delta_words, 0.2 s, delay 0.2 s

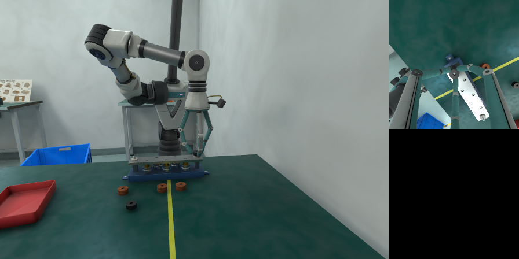R 8 245 688, 0 100 0, -79 0 -62, 23, tips 0 -17 199, 17 5 199, -13 13 199. Base. Camera 329, 0 24 97, 100 0 0

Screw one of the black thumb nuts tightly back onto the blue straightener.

R right 0 tipaway 0 open 9t500496500i503504500m496502500
